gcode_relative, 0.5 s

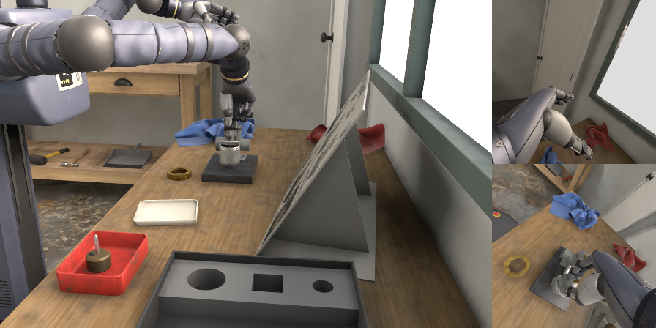R 553 -77 111, 1 -20 -98, -3 98 -20, 11, tips 15 32 124, 24 57 126, 6 59 125, -11 43 56, -22 41 52. L 489 241 346, 86 -15 -50, -29 -93 -23, 96, tips 15 12 123, 21 -106 124, 4 -106 125, -13 -107 122, -28 -104 102. Base. Camera 719 -1099 396, -12 94 -33, 99 13 1

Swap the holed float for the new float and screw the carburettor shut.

T1 G91 G1 X0.0 Y0.9 Z-2.0 A4.9 B0.2 C0.0 S0.0
